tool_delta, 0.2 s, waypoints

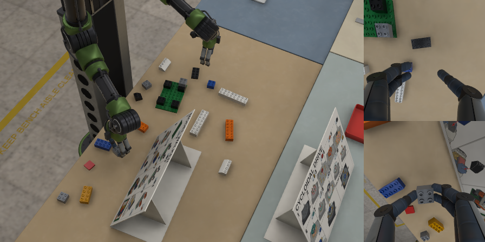R -214 1463 906, -1 100 -7, 72 -4 -69, 25, tips 0 -20 144, 12 22 146, -12 22 146. L 143 1423 1352, 0 100 0, 35 0 94, 52, tips 0 35 146, 12 -34 147, -12 -34 147. Base. Camera 1536, 2 82 58, 100 -2 0

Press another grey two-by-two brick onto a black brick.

R556497495498513439485t500529485i500474489m500473489 L500500500500500500501t500500500i500501500m500501500 B500500500
